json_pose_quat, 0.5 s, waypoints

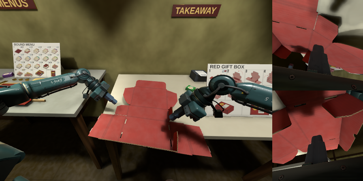R 441 -41 119, -5 54 -84, -99 -13 -2, 0. L 491 266 89, 10 -69 -72, 99 15 0, 0. Base. Head 17 34. Camera 114 26 454, 80 24 -56, 29 -96 0
{"right": {"position": [0.441, -0.041, 0.119], "rotation": [0.192, -0.722, 0.632, 0.205], "gripper": 0.000}, "left": {"position": [0.491, 0.266, 0.089], "rotation": [0.286, 0.605, 0.701, -0.245], "gripper": 0.000}, "base": [0.000, 0.000, 0.000], "head": [0.293, 0.591]}

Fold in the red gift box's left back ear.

{"right": {"position": [0.434, 0.020, 0.075], "rotation": [0.101, -0.743, 0.654, 0.101]}, "left": {"position": [0.569, 0.286, 0.033], "rotation": [0.381, 0.569, 0.651, -0.329]}}
